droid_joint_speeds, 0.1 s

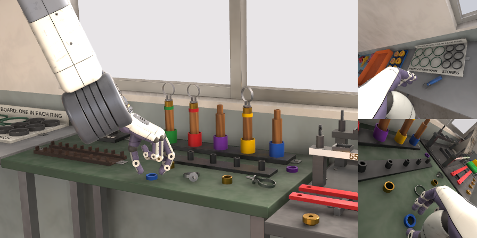R joints -19 21 11 107 -15 -97 99, 289 -486 826, -1 -2 -100, -26 -97 2, 35, tips 15 22 124, 24 72 126, 6 72 126, -10 40 66, -21 40 59. L joints 56 4 -45 93 17 -103 46, 609 -5 1147, 0 0 -100, -100 0 0, 96, tips 15 12 123, 21 -106 124, 4 -106 125, -13 -107 122, -28 -104 102. Torso joints 842. Base. Camera -955 -277 1220, 95 -21 -22, -23 -97 -3

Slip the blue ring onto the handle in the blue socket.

[0.02, -0.02, -0.03, -0.10, -0.03, 0.08, 0.03, 0.63, 0.000, 0.000, 0.000, 0.000, 0.000, 0.000, 0.000, 0.000, 0.000, 0.000, 0.000, 0.000, 0.000, 0.000, 0.000, 0.00, 0.00, 0.00, 0.00, 0.00, 0.00, 0.00, 0.00, 0.000, 0.000, 0.000, 0.000, 0.000, 0.000, 0.000, 0.000, 0.000, 0.000, 0.000, 0.000, 0.000, 0.000, 0.000, 0.000, 0.000, 0.000, 0.00]
